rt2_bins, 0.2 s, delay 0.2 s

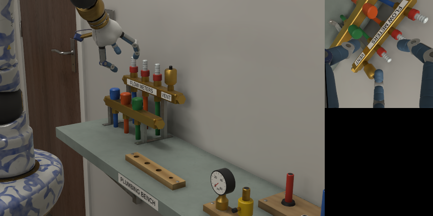R 509 -22 266, 63 -2 -78, 76 -15 63, 67, tips 0 -42 147, 36 21 146, -36 21 146. Base. Camera -685 -931 541, 81 52 -28, 54 -84 0

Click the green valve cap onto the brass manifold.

0 123 133 143 120 109 137 133 128 128 128 128 128 128 128 128 128 128 128 128
